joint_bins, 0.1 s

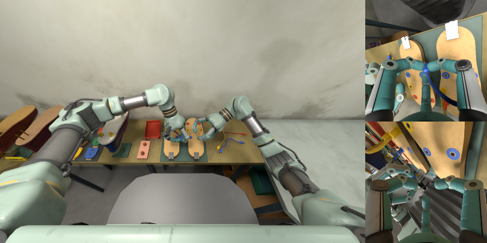R joints 40 27 -31 91 141 -120 -134, 435 -70 90, -35 76 -55, -80 -54 -24, 36, tips 0 -26 132, 23 13 132, -23 13 133. L joints 75 23 -83 97 128 -96 25, 423 2 78, -30 -32 -90, -29 93 -23, 8, tips 0 11 131, 11 -6 132, -10 -6 132. Torso joints 370. Base. Head 0 49. Camera 105 0 582, 66 0 -75, 0 -100 0

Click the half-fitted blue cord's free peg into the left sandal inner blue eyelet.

128 128 128 128 128 128 128 66 128 128 128 128 128 128 128 128 128 133 125 123 130 122 123 132 0 128 128 128 128 128 128 128 128 128 128 128 128 128 128 128
